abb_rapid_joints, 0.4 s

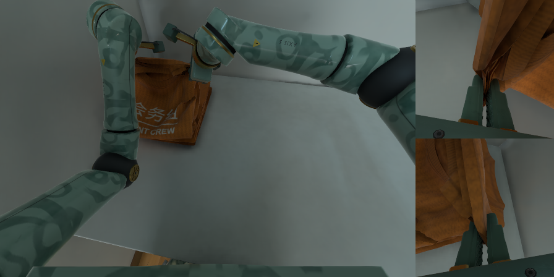R joints 101 16 -85 93 -152 76 153, 638 45 208, 67 34 -67, 73 -13 67, 7. L joints 58 -5 -7 97 18 -124 -52, 672 247 208, 66 34 -67, -74 13 -66, 6. Torso joints 236. Base. Head 0 54. Camera 184 0 479, 58 0 -81, 0 -100 0
T_ROB_R: MoveAbsJ [100.6,15.7,-85.2,92.7,-152.5,76.4,153.0], vmax, fine, tool0;
T_ROB_R: g_MoveTo 7.4;
T_ROB_L: MoveAbsJ [57.9,-5.5,-6.6,96.9,17.7,-124.1,-52.2], vmax, fine, tool0;
T_ROB_L: g_MoveTo 6.2;
Set_torso [235.7];
Set_base [0.0,0.0,0.0];
Set_head [-0.1,54.5];

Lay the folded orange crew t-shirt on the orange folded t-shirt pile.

T_ROB_R: MoveAbsJ [97.5,14.5,-83.8,84.5,-148.3,71.4,148.2], vmax, fine, tool0;
T_ROB_R: g_MoveTo 6.2;
T_ROB_L: MoveAbsJ [60.7,-4.0,-8.4,86.9,17.1,-118.6,-51.9], vmax, fine, tool0;
T_ROB_L: g_MoveTo 5.6;
Set_base [0.1,-0.1,0.0];
Set_head [0.0,54.4];
